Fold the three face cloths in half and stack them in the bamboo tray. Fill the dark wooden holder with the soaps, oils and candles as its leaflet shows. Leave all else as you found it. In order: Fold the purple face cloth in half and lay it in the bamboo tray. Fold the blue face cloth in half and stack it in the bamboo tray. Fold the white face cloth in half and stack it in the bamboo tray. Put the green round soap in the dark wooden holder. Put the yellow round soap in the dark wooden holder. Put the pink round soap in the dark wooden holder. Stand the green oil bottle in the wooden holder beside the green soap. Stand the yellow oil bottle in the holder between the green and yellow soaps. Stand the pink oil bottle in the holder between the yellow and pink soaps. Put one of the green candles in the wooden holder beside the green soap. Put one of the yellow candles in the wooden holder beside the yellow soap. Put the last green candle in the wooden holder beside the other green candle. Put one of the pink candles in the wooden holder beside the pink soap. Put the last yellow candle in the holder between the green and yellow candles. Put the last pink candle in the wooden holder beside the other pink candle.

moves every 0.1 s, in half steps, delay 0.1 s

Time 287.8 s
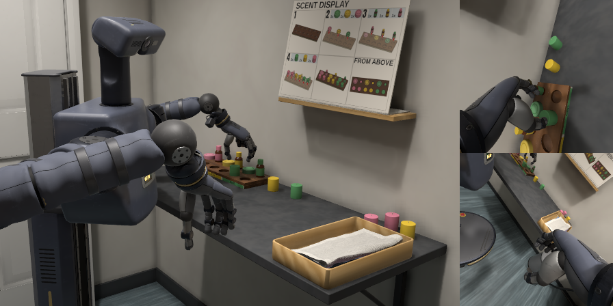C513 R485589470500600500549500587062t515509625i521585625m504585626r487586622l473588609e404561423 L512608689503597524401500513054t515487624i524419625m506419625r490460566l479461559e410577688

L538498458500504500500e541494518
L535498459500504500500t500501500m500499500e545496516
L533498462500504500500
L531500465500504500500
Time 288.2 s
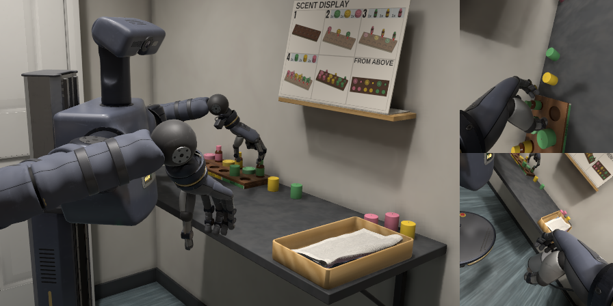C513 R485589470500600500549500587062t515509625i521585625m504585626r487586622l473588609e404561423 L520608680504597524401500516055t515488624i524418625m506418625r490460566l479461559e419575692

L532500471500504500500
L531500475500506500500
L533504479
L537506481498504499500
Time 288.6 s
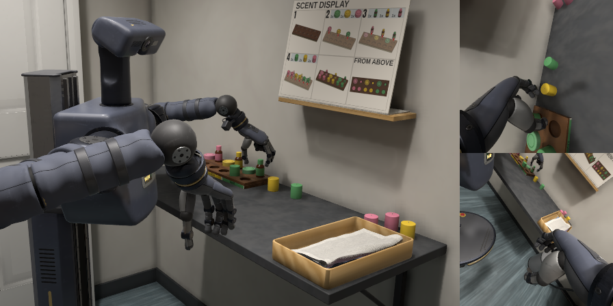C513 R485589470500600500549500587062t515509625i521585625m504585626r487586622l473588609e404561423 L526608674504597524402499520055t515488624i524418625m506418625r490460566l479461559e425573694

L537506484498506499500
L536506486
L532508488501504498500
L528508490501504498500
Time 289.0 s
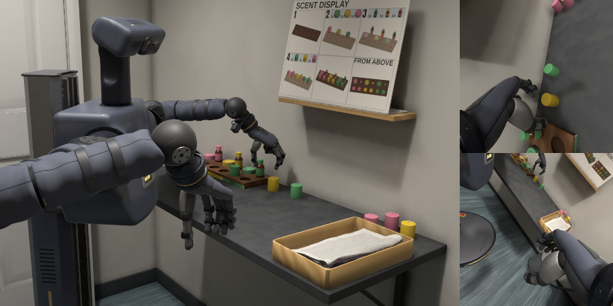C513 R485589470500600500549500587062t515509625i521585625m504585626r487586622l473588609e404561423 L535610670506597523403500523055t515488624i524418625m506418625r490460566l479461559e435570695

L522510496
L516510498500502500500
L507512500
L503516502
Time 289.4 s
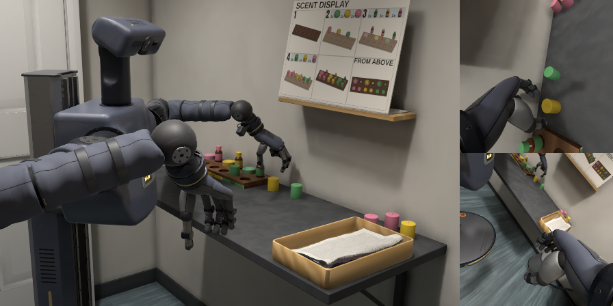C513 R485589470500600500549500587062t515509625i521585625m504585626r487586622l473588609e404561423 L539612670506597523403500525055t515488624i524418625m506418625r490460566l479461559e439569696

L502520501
L502522501
L502524501
L501526503
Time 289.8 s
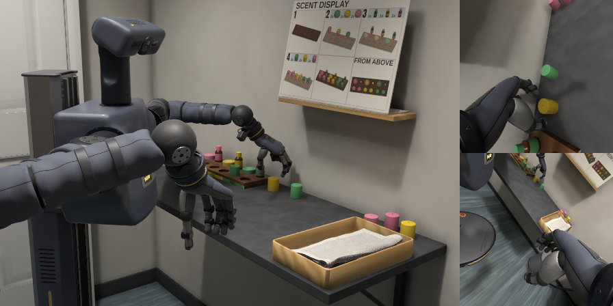C513 R485589470500600500549500587062t515509625i521585625m504585626r487586622l473588609e404561423 L539617670506597523403500525055t515488624i524418625m506418625r490460566l479461559e439568696

L500526500
L500522500
L502518501e500504500
L502512501e500506500
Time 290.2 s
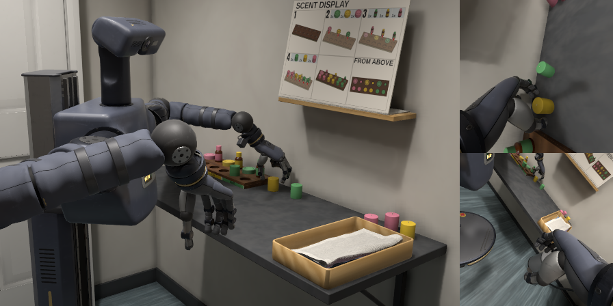C513 R485589470500600500549500587062t515509625i521585625m504585626r487586622l473588609e404561423 L539622670506597523403500525055t515488624i524418625m506418625r490460566l479461559e439568696

L500506500
hold
hold
hold
Lt500498500i500501500m500501500
